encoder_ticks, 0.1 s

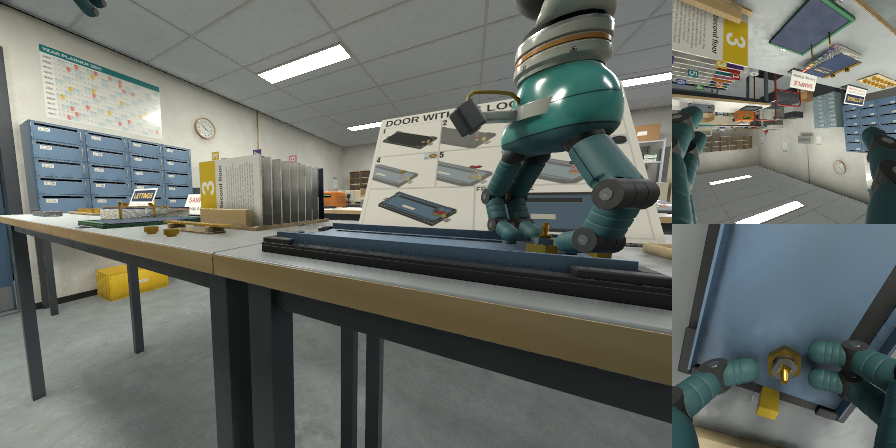R joints 124 40 -73 100 100 -93 57, 447 25 18, 0 0 -100, 85 53 1, 35, tips 0 -27 129, 12 25 131, -12 25 131. L joints 167 34 51 125 88 98 -14, 206 578 335, 65 58 -50, -63 78 8, 126, tips 0 75 145, 12 -74 147, -12 -74 147. Torso joints 354. Base. Camera 166 53 60, 81 58 -9, 58 -81 0
3463,2498,1219,3189,3183,994,2694,35,0,-27,129,12,25,131,-12,25,131,3951,2434,2627,3474,3052,3164,1884,126,0,75,145,12,-74,147,-12,-74,147,354,0,0,2048

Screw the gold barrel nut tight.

3453,2496,1223,3191,3175,992,2611,31,0,-23,129,12,21,131,-12,21,131,3951,2434,2627,3474,3052,3164,1884,126,0,75,145,12,-74,147,-12,-74,147,354,0,0,2048
